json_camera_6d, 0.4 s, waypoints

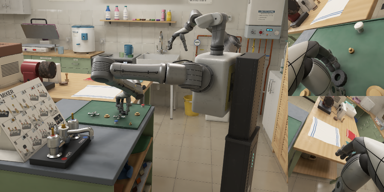R 228 -322 1907, -2 96 28, -85 -16 49, 104, tips 9 -10 133, 25 112 135, 7 113 135, -11 113 131. L -121 93 1718, -2 96 28, 63 23 -74, 46, tips 14 -20 134, 25 -81 135, 7 -82 135, -11 -44 71. Base. Camera 1464, 2 -96 -28
{"right": {"position": [0.228, -0.322, 1.907], "rotation": [-0.519, 0.232, -0.823, -0.855, -0.158, 0.494], "gripper": 0.104, "thumb": [0.009, -0.010, 0.133], "index": [0.025, 0.112, 0.135], "middle": [0.007, 0.113, 0.135], "ring": [-0.011, 0.113, 0.131]}, "left": {"position": [-0.121, 0.093, 1.718], "rotation": [0.778, -0.165, 0.606, 0.628, 0.229, -0.744], "gripper": 0.046, "thumb": [0.014, -0.020, 0.134], "index": [0.025, -0.081, 0.135], "middle": [0.007, -0.082, 0.135], "ring": [-0.011, -0.044, 0.071]}, "base": [0.000, 0.000, 0.000]}

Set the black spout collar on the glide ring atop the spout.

{"right": {"position": [0.228, -0.323, 1.907], "rotation": [-0.518, 0.233, -0.823, -0.855, -0.159, 0.493], "gripper": 0.104, "thumb": [0.009, -0.010, 0.133], "index": [0.025, 0.112, 0.135], "middle": [0.007, 0.113, 0.135], "ring": [-0.011, 0.113, 0.131]}, "left": {"position": [-0.121, 0.094, 1.719], "rotation": [0.778, -0.166, 0.606, 0.628, 0.229, -0.744], "gripper": 0.037, "thumb": [0.015, -0.024, 0.134], "index": [0.025, -0.077, 0.135], "middle": [0.007, -0.076, 0.135], "ring": [-0.011, -0.044, 0.071]}, "base": [0.000, 0.000, 0.000]}
